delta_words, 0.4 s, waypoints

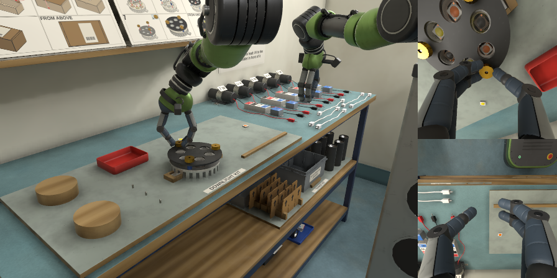R 328 269 1042, 0 100 0, -58 0 -81, 36, tips 0 -27 146, 12 26 147, -12 26 147. L -84 349 843, 3 100 1, -100 3 -6, 15, tips 0 17 145, 12 -15 146, -12 -16 146. Base. Camera 425, 0 38 93, 100 0 0

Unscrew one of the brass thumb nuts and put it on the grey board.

R down 1 away 1 open 1t500500500i500500500m500500500 L up 2 near 1 tipnear 1 ccw 65 close 15t500488496i500508497m500509497 B500500500
